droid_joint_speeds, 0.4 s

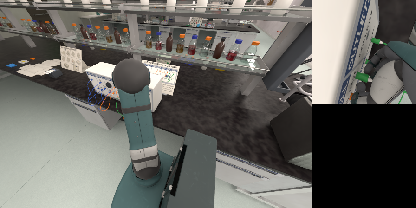R joints 54 15 120 16 152, 386 -440 994, 73 -52 -44, -49 4 -87, 12, tips 17 28 107, 17 66 108, 6 43 73. Torso joints 606. Base. Head -66 46. Camera -27 99 1559, 29 -64 -72, -91 -41 0

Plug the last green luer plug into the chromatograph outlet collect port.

[0.00, -0.20, 0.20, 0.00, 0.00, 0.88, 0.000, 0.000, 0.000, 0.000, 0.000, 0.000, 0.000, 0.000, 0.000, 0.000, 0.000, 0.000, 0.000, 0.00, 0.00]
